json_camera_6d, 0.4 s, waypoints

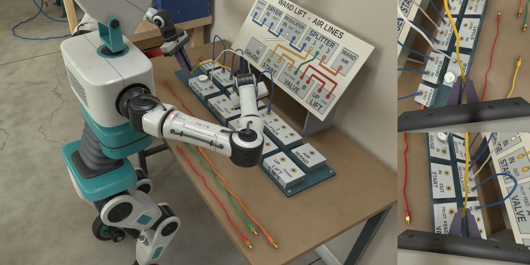R 208 -96 1414, 21 24 95, 92 -38 -11, 12. L -41 -271 1606, 42 75 52, -60 66 -46, 12. Base. Camera 1783, 0 -75 -67
{"right": {"position": [0.208, -0.096, 1.414], "rotation": [-0.334, -0.893, 0.302, 0.918, -0.380, -0.111], "gripper": 0.012}, "left": {"position": [-0.041, -0.271, 1.606], "rotation": [0.685, 0.120, -0.718, -0.598, 0.656, -0.461], "gripper": 0.012}, "base": [0.000, 0.000, 0.000]}

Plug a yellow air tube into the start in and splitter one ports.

{"right": {"position": [0.271, -0.090, 1.395], "rotation": [-0.036, -0.999, 0.005, 0.975, -0.036, -0.219], "gripper": 0.000}, "left": {"position": [0.043, -0.208, 1.523], "rotation": [0.634, -0.283, -0.719, -0.398, 0.678, -0.618], "gripper": 0.000}, "base": [0.000, 0.000, 0.000]}
